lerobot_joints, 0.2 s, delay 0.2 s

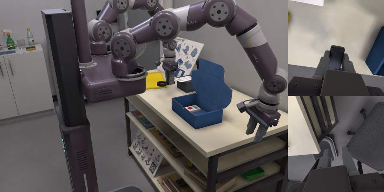R joints 44 64 -1 84 14 43 -52, 410 -472 141, 0 21 -98, -5 -98 -21, 30. L joints 5 41 37 80 -1 22 -5, 467 223 114, 1 1 -100, -3 -100 -1, 31. Torso joints 791. Base. Camera -246 -1017 635, 37 84 -39, 91 -41 -4
{"right_j1.pos": 43.5, "right_j2.pos": 63.8, "right_j3.pos": -1.1, "right_j4.pos": 83.6, "right_j5.pos": 13.5, "right_j6.pos": 42.9, "right_j7.pos": -51.6, "right_grip.pos": 32, "left_j1.pos": 4.7, "left_j2.pos": 40.7, "left_j3.pos": 37.0, "left_j4.pos": 79.7, "left_j5.pos": -1.2, "left_j6.pos": 21.6, "left_j7.pos": -5.0, "left_grip.pos": 33, "t1.pos": 791.0, "forward.pos": 0.0, "left.pos": 0.0, "turn_left.pos": 0.0}

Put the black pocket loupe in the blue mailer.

{"right_j1.pos": 43.5, "right_j2.pos": 63.8, "right_j3.pos": -1.1, "right_j4.pos": 83.6, "right_j5.pos": 13.5, "right_j6.pos": 42.9, "right_j7.pos": -51.6, "right_grip.pos": 32, "left_j1.pos": -10.2, "left_j2.pos": 39.4, "left_j3.pos": 36.8, "left_j4.pos": 80.6, "left_j5.pos": -0.8, "left_j6.pos": 22.7, "left_j7.pos": 8.5, "left_grip.pos": 31, "t1.pos": 791.0, "forward.pos": 0.0, "left.pos": 0.0, "turn_left.pos": 0.0}
